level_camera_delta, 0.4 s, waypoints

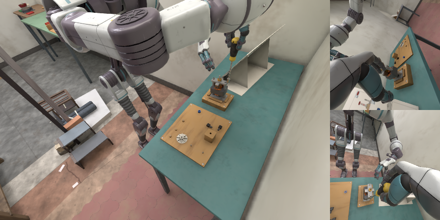R 260 357 644, 4 99 -13, -30 13 94, 24, tips 21 37 153, 34 81 155, 9 81 154. L 209 565 807, 44 76 -47, 33 35 88, 80, tips 21 -8 153, 30 -108 155, 6 -108 154. Base. Camera 1524, -9 76 65, 99 12 0

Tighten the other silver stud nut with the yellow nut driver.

R500500500500500500485t503532488i497482494m499483493 L473519423521530460501t500500500i500500500m500499500
